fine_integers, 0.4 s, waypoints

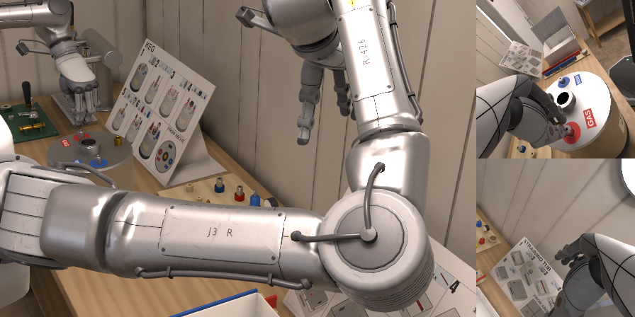R 499 -331 539, 0 0 -100, 100 0 0, 104, tips 9 -10 133, 25 112 135, 7 113 135, -11 113 131. L 592 426 253, 1 -3 -100, 8 100 -3, 1, tips 17 -41 135, 26 -58 135, 7 -58 136, -11 -44 66. Base. Camera -278 -866 980, 65 59 -48, 68 -73 3
49898,-33133,53877,-22203,-22204,20,10370,876,-995,13308,2490,11223,13492,654,11268,13535,-1139,11307,13135,59194,42649,25339,1311,31224,-535,87,1699,-4138,13462,2622,-5844,13523,704,-5845,13612,-1058,-4442,6619,0,0,0

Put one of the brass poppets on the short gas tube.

49933,-33136,53859,-22205,-22206,6,10370,877,-993,13308,2491,11221,13493,655,11266,13535,-1140,11305,13136,59024,42504,25053,1374,31226,-540,0,1899,-4738,13362,2482,-5657,13450,704,-5445,13412,-1058,-4442,6519,4,-8,1
